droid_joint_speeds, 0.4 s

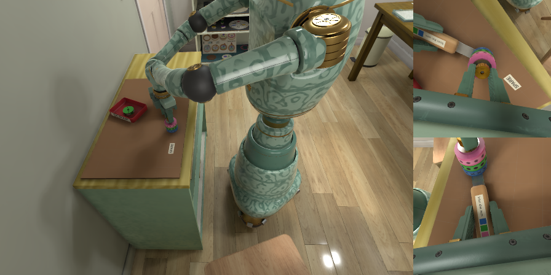R joints 62 28 -85 61 -79 65 -106, 501 -86 28, -11 69 -71, 99 16 0, 27. L joints 86 8 -107 74 109 -83 116, 485 18 81, 0 0 -100, -40 92 0, 24. Torso joints 374. Base. Camera 397 739 728, -6 -67 -74, -99 15 -6

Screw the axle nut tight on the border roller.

[0.00, 0.00, 0.00, 0.00, 0.00, 0.00, 0.00, 1.00, -0.15, 0.02, 0.23, -0.02, -0.11, -0.20, -2.00, 1.00, 0.000, 0.000, 0.000, 0.000]
